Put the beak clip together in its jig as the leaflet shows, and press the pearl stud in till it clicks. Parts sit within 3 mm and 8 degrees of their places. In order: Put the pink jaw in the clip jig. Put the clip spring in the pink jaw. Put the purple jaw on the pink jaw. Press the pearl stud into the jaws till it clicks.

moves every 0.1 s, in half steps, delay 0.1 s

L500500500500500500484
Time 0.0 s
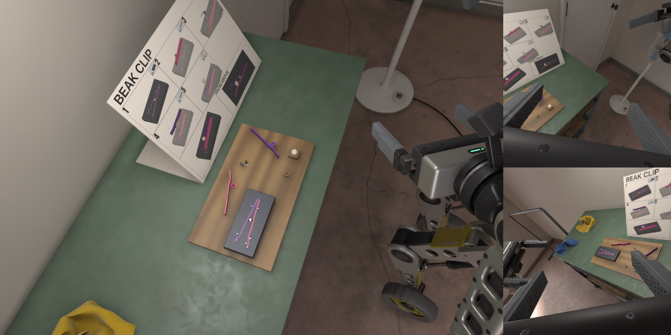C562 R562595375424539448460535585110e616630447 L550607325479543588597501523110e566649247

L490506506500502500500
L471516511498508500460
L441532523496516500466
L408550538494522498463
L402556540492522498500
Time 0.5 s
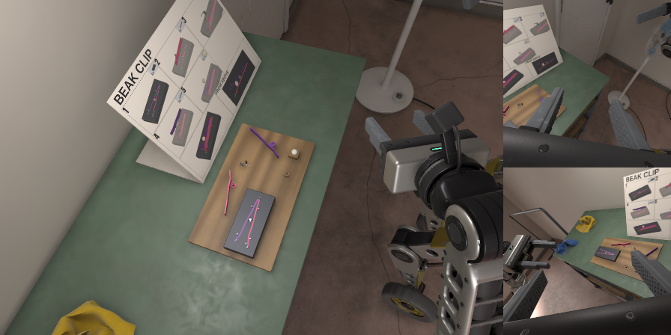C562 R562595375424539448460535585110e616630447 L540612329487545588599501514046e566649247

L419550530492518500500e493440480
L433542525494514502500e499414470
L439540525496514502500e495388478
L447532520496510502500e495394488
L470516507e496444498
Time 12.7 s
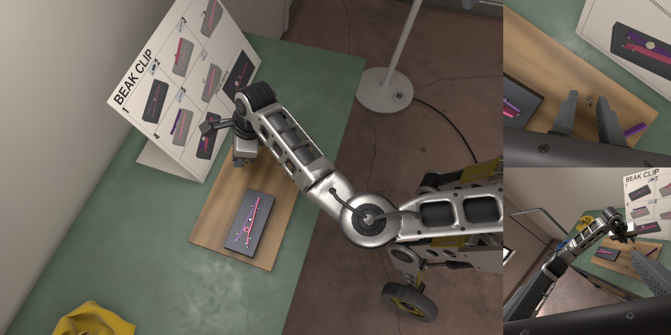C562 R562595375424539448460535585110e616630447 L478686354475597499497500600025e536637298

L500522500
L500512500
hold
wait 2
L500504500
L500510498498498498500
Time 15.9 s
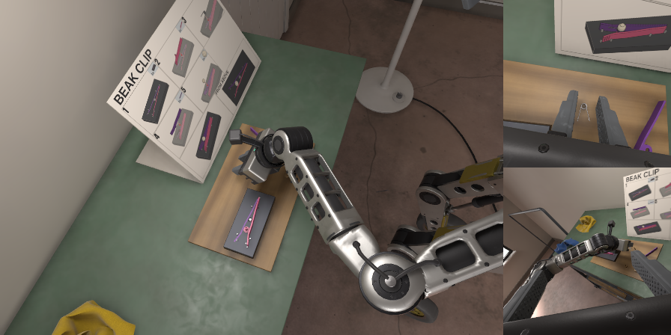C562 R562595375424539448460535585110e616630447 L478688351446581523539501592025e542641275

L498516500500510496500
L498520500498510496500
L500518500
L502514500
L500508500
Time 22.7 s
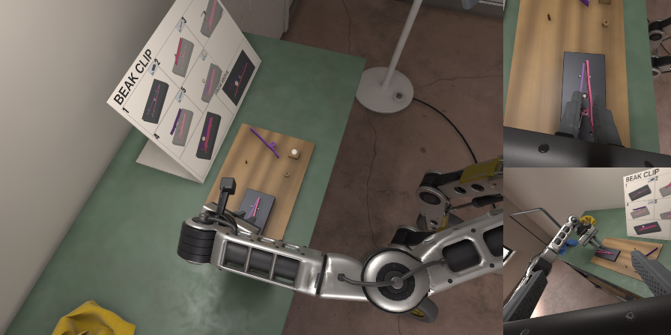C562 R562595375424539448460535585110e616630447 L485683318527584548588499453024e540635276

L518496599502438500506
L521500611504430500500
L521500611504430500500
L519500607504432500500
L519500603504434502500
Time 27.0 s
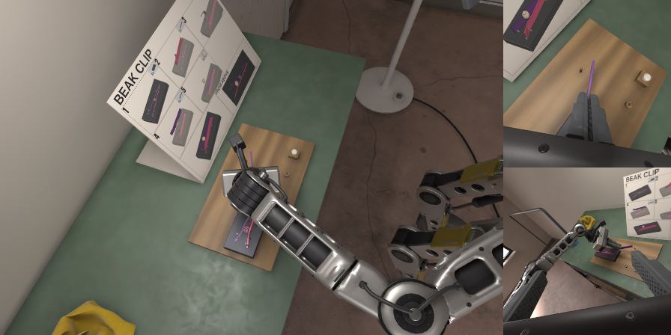C562 R562595375424539448460535585110e616630447 L486682340499581559600499502002e546638265

L482500407500562502500
L485504423500552500500
L491510444498538500500
L495518472498522500500
L498522490
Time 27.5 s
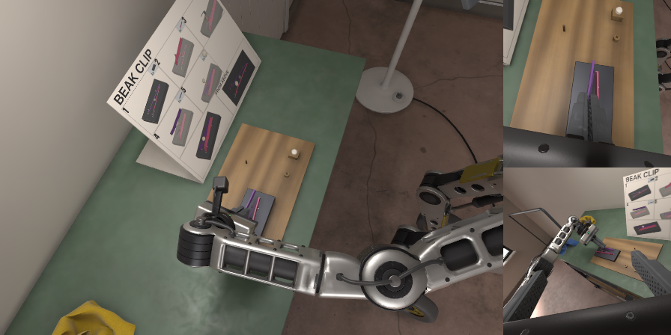C562 R562595375424539448460535585110e616630447 L483683319526580554590500457002e540636277

L500520498
L500516500498500502500
hold
hold
L502500498
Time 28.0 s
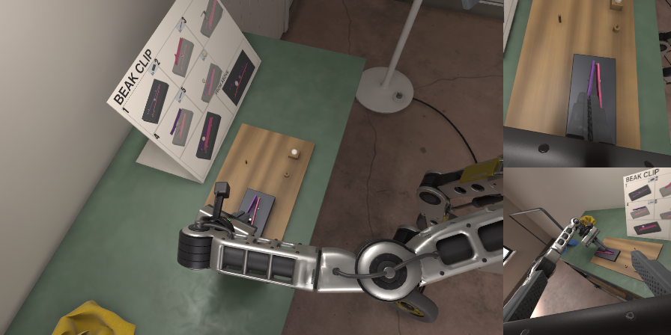C562 R562595375424539448460535585110e616630447 L483687319527580553589500455002e539637280

L504500496
L504502496
L504502498502498502500
L502504498
L500506498
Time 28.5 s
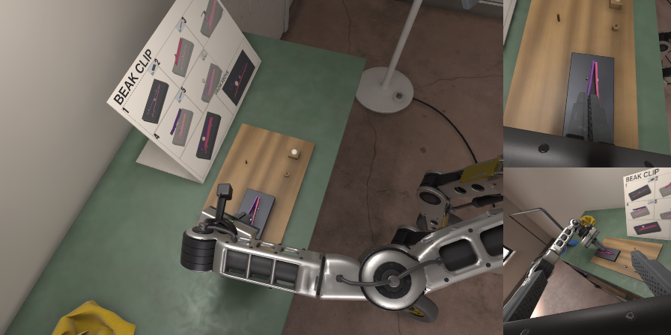C562 R562595375424539448460535585110e616630447 L484687318526580554590501456002e540637277

L500506502
L500506502
L500506500
hold
hold
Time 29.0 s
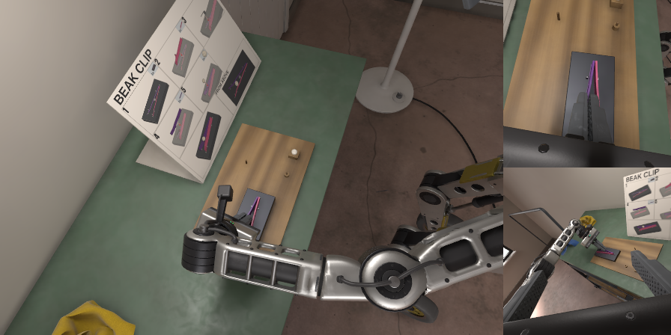C562 R562595375424539448460535585110e616630447 L484688318526580554590501456002e541638277

L500504500
hold
L502504502498500498500
hold
L502504502498500500500
L502500502
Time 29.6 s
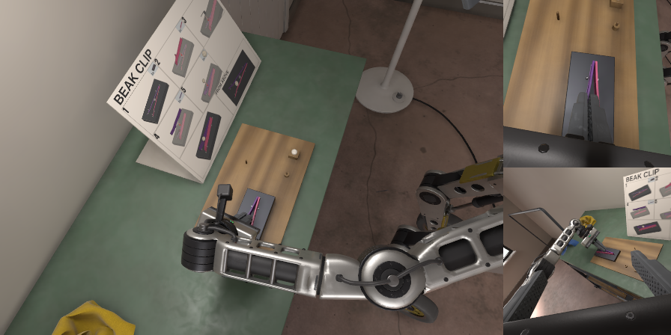C562 R562595375424539448460535585110e616630447 L484688318526580553590500456002e540638277

L500500500500500500500
L500502500
L500502500502500500500
hold
hold
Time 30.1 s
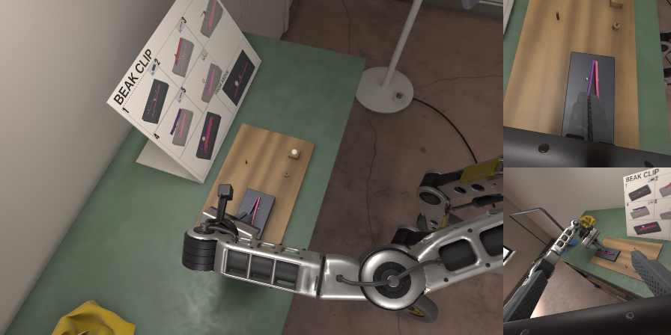C562 R562595375424539448460535585110e616630447 L484689318526580554590500456002e541638277

L500502500500500500510
L500502500500500500506
hold
hold
hold
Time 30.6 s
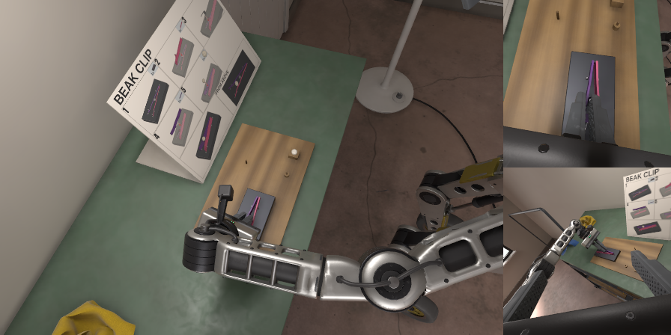C562 R562595375424539448460535585110e616630447 L484689318526580554590501456006e541638277

hold
L500486500
L500474500
L502468504500496500500
L504472508500488500505
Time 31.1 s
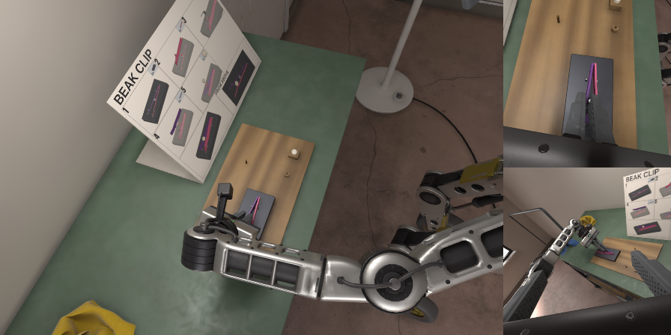C562 R562595375424539448460535585110e616630447 L484686318526580554590501456006e541637276

L507482514500474500500
L513494523500460500505
L519500533498444500500
L520500541498432500506
L522498543500430500500
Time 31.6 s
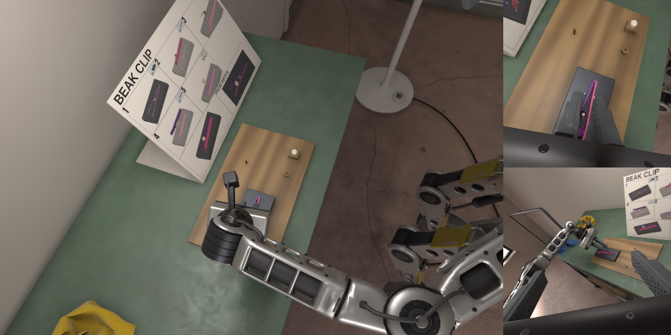C562 R562595374424539448460535585110e616630447 L487682324508581558599500486016e548636262

L524500541500432500500
L524500539500434500506
L522500537500436500500
L522500535502438498500
L522500535502438498504
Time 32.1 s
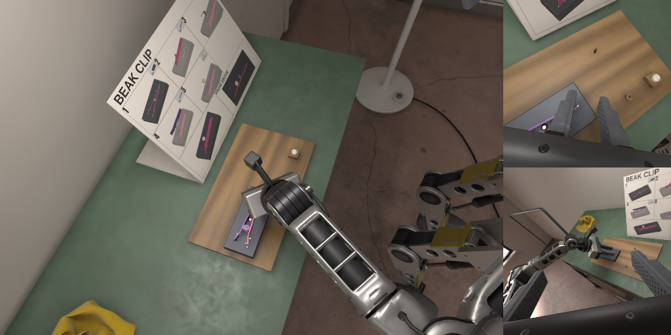C562 R562595375424539448460535585110e616630447 L493682335472582550588501548028e554632252

L522500537500432498500e482542535
L522500539500426500500e475562557
L526500541500418500500
L530498545500410498500
L534500548500406498500e462552638
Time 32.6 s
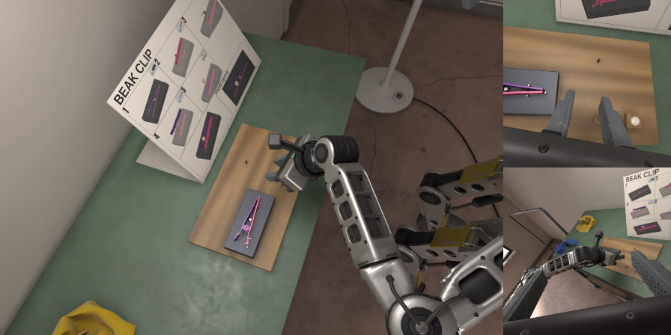C562 R562595374424539448460535585110e616630447 L499682345447582523540500592032e549643264

L534500548498408498500e461516644
L532500544498416498500e468488631
L528498535498428500500e477472607
L525500527500444500500e486472581
L517502521500458500500e493476558
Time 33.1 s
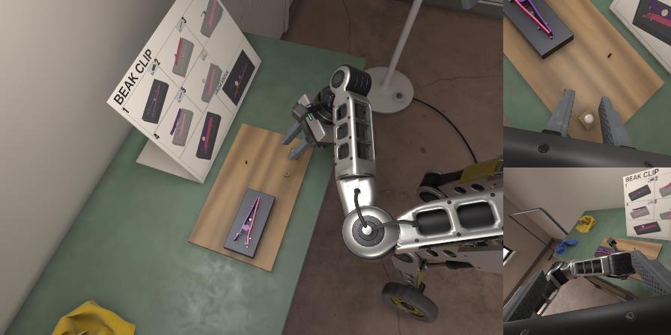C562 R562595375424539448460535585110e616630447 L508682358448582478462500592032e539647298

L509508512500474500500e496482536
L506516506500488500500e499492516
L504520502502496498500e500498504
L500518502e498496500
L498512500500500500500e498496500
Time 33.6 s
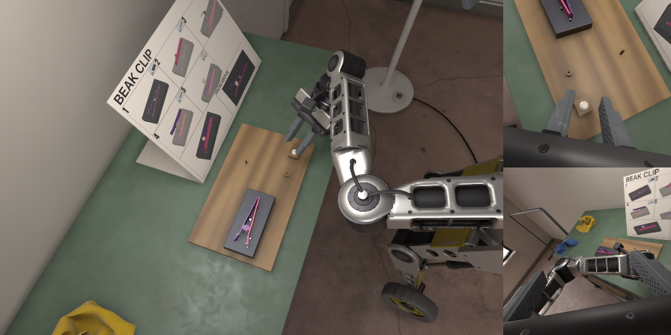C562 R562595375424539448460535585110e616630447 L511685361454582467442500581032e538643307

L500504500
hold
hold
L500500500500500500491
L500504500
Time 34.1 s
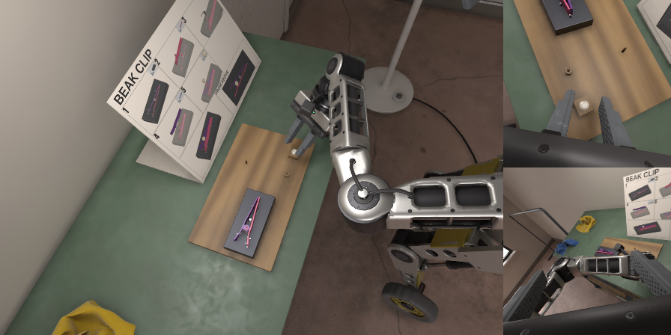C562 R562595375424539448460535585110e616630447 L511686361454582467442500581032e538642307

L500510500500500500491e498494498
L500516500e498492498
L498518498e498494498
L500518500e498494498
L500514500e498494500
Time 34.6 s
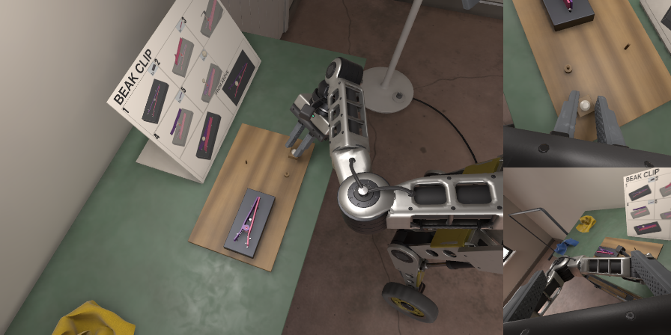C562 R562595375424539448460535585110e616630447 L511690361454582467442500581022e537641307

hold
L500502500
L500500500500500498478
hold
hold
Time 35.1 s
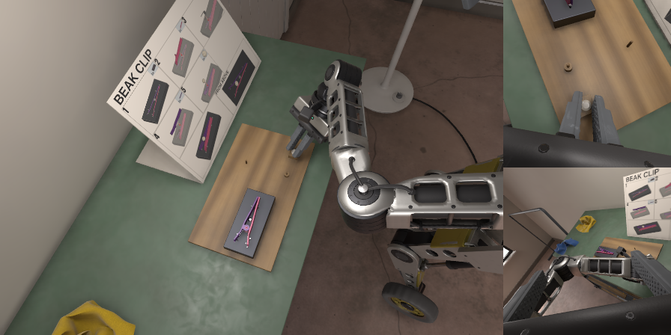C562 R562595375424539448460535585110e616630447 L511691361455583467442500581012e537640307

hold
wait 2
L500486500e496484500
L500468498e492468500
L496458492e490458494
L489458481500498500500e489450481
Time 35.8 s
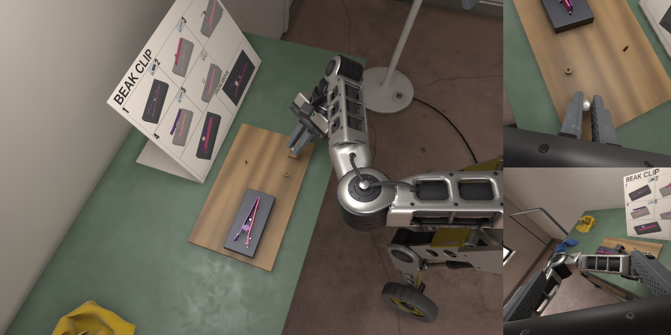C562 R562595375424539448460535585110e616630447 L511687361454583467442500581012e536637307

L472472453500492500500e490450461
L455488426500488500500e495468438
L442498403500486500500e502486420
L435500389500482500500e506488418
L431500385500482500500
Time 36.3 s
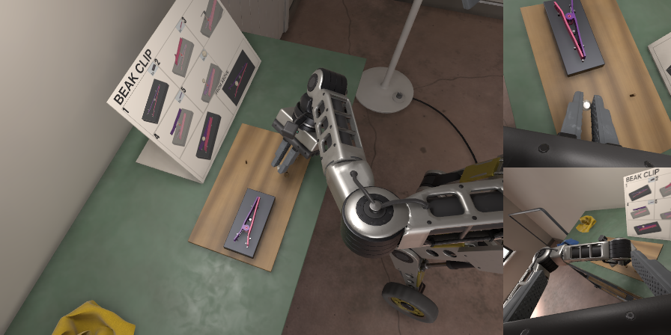C562 R562595375424539448460535585110e616630447 L500682342458583463434500575012e535627294

L433500387500482500500
L439500397500484500500
L448500412498488500500
L465504440498492500500
L481508469500494500500
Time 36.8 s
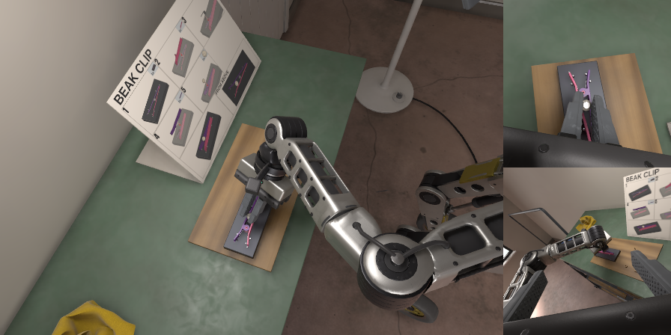C562 R562595375424539448460535585110e616630447 L484682314464583457424501565012e539625276

L495510488
L500510498
hold
hold
hold
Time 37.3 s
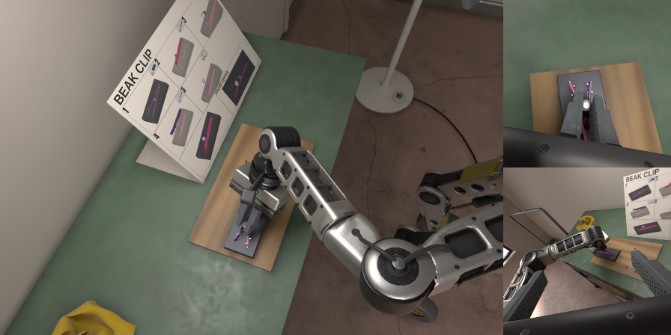C562 R562595375424539448460535585110e616630447 L483684311465583457423501564012e539626275

L500500500502500502500
L500500500506500504500
L500502498506500504500
L500502498506500504500
L500502500
L500504500
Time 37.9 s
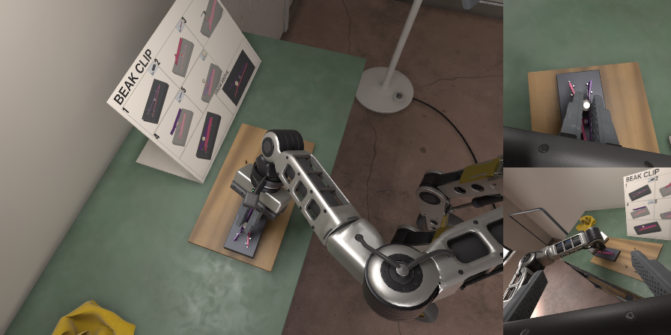C562 R562595375424539448460535585110e616630447 L483684311462583460423496564012e540626272

L500508500
L500510500
L500510500
L500508500
hold
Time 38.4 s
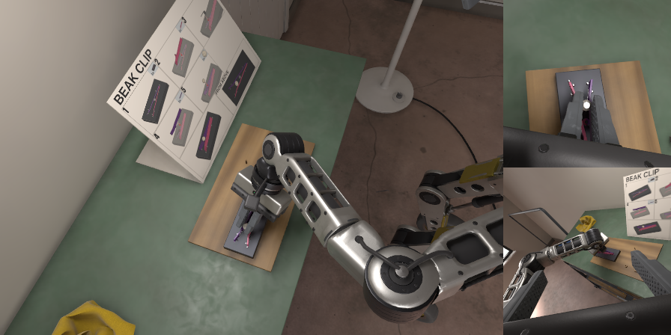C562 R562595375424539448460535585110e616630447 L483686311462584460423495564012e540627272

hold
L500502500
L500504500
L500508500
L500514500
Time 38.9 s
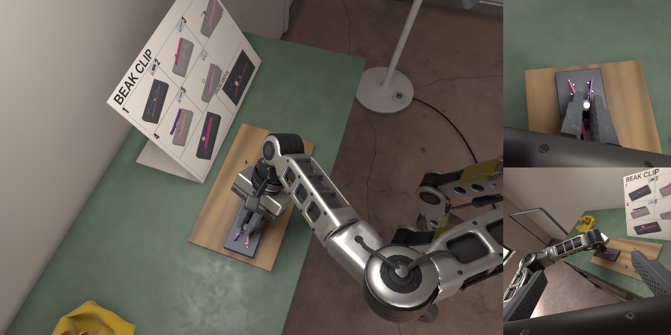C562 R562595375424539448460535585110e616630447 L483687311462583460423495564012e540627272

L500518500
L500522500
L500524500
L500524500
hold
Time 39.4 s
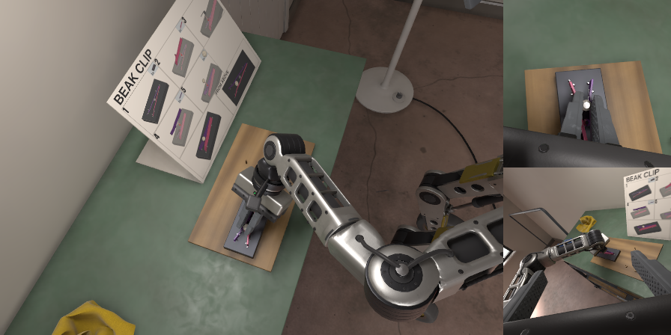C562 R562595375424539448460535585110e616630447 L483687311461583460423494563012e540628273

hold
L500520500
L500516500
L500510500
L500502500
L500498500
L500496500
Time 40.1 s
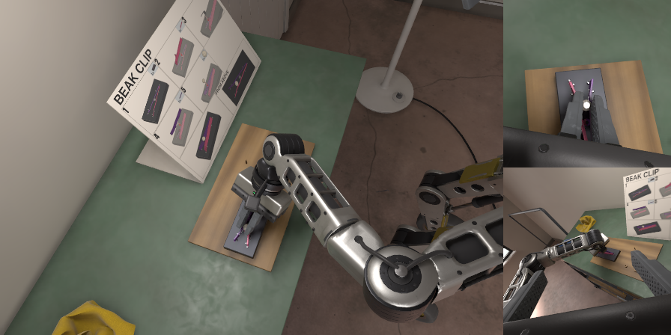C562 R562595375424539448460535585110e616630447 L483687311462583460423495564012e540627272

L500494500
hold
hold
hold
L500504500
L500506500
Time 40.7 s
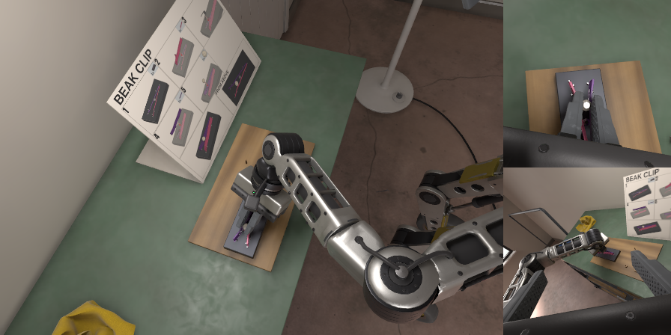C562 R562595375424539448460535585110e616630447 L483686311462584460423495564012e540627272

hold
L500502500500500500512
hold
hold
hold
hold
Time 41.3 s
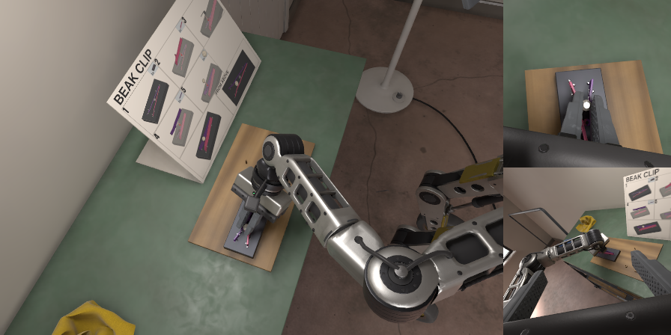C562 R562595375424539448460535585110e616630447 L483687311462584460423495564012e540627272

hold
L500498500
L500488500
L500474498500500500511
L497458486500496500500
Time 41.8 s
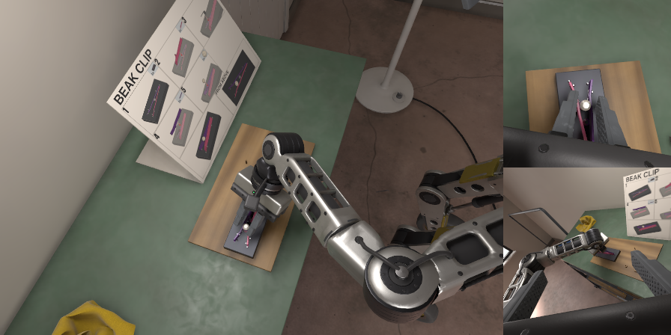C562 R562595375424539448460535585110e616630447 L483685311462584460423495564035e540627272

L493444470500492500520
L488436447500488500500
L483436429500484500505e511472470
L482448421500480500500
L483460423500482500500
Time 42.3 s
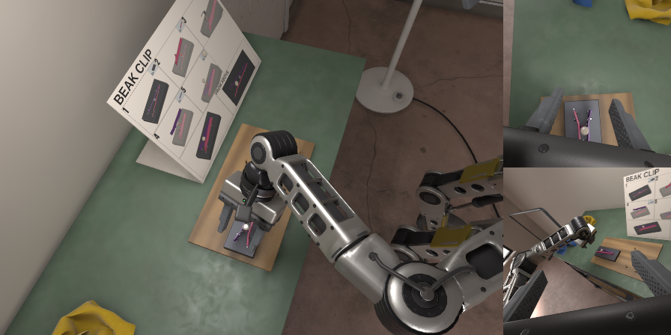C562 R562595375424539448460535585110e616630447 L480669298466584457417495555060e543622266

L487472441500486500500
L490480461498490500500
L495490480
hold
hold
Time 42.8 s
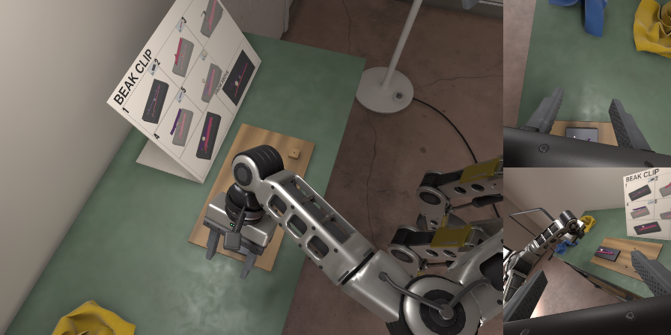C562 R562595375424539448460535585110e616630447 L478664286471583453412496547060e545620262

hold
hold
hold
hold
hold
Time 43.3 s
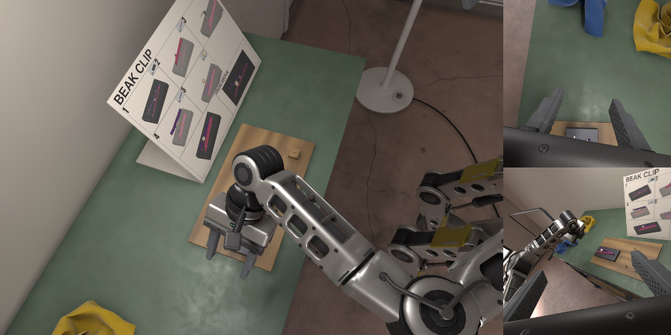C562 R562595375424539448460535585110e616630447 L478664286471583453412495547060e545620262

hold
hold
hold
hold
hold
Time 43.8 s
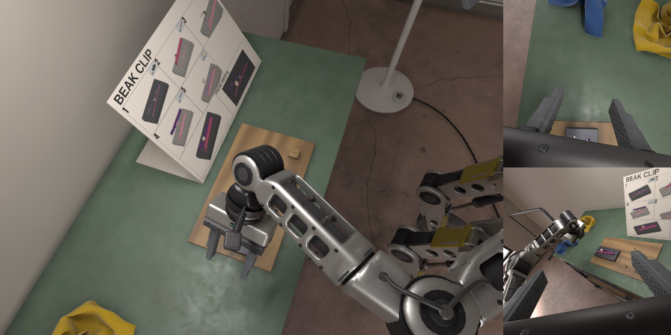C562 R562595375424539448460535585110e616630447 L478664286471583453412495547060e545620262

done
